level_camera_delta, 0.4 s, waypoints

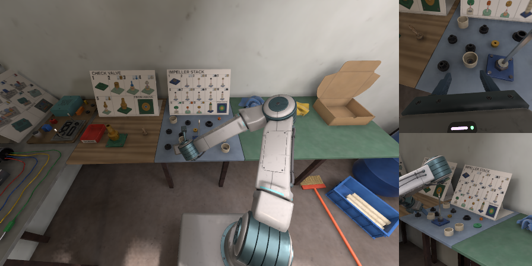R -92 662 514, -24 71 66, 94 1 33, 68. Camera 1525, 0 74 67, 100 0 0

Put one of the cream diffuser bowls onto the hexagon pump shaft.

R502501548503499500500
